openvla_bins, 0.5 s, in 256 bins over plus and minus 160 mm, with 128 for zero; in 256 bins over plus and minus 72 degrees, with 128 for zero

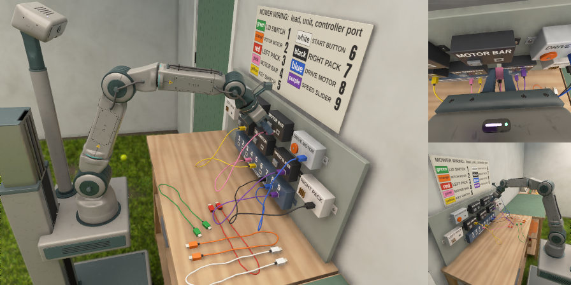R 194 -48 1004, 59 60 55, 29 47 -83, 17. Base. Camera 1562, 7 -87 -48

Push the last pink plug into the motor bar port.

137 129 131 128 128 128 0 128 128 128
